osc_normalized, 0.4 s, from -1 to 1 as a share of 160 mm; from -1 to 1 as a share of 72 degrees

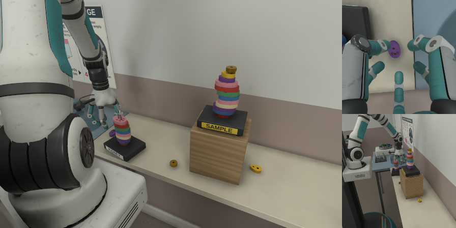R 444 271 66, -2 0 -100, 88 47 -2, 56, tips 0 -36 147, 35 -11 146, 21 29 146, -21 29 146, -35 -11 147. Camera -78 -296 523, 76 40 -51, 45 -89 -3

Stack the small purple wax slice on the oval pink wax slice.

[0.030, -0.031, -0.049, -0.002, -0.012, 0.100, 0.28, 0.000, 0.000, 0.000, 0.000, 0.000, 0.000, 0.000, 0.000, 0.000, 0.000, 0.000, 0.000, 0.000, 0.000, 0.000]
